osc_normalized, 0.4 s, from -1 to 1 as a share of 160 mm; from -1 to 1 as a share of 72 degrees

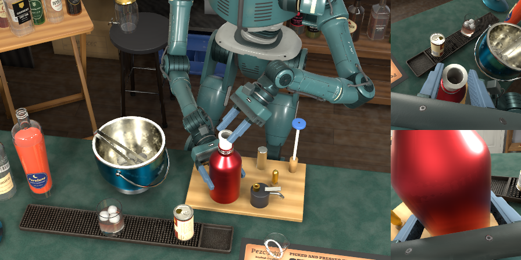R 587 111 84, 65 71 -26, 73 -68 0, 90. L 580 105 261, 60 -47 -65, -62 -79 0, 40. Base. Camera 1748 482 1467, -67 -27 -70, -36 93 -1

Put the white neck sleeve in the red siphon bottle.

[0.000, 0.000, 0.000, 0.000, 0.000, 0.000, -0.53, 0.001, 0.001, -0.063, 0.000, 0.000, 0.000, 0.37, 0.000, 0.000, 0.000]
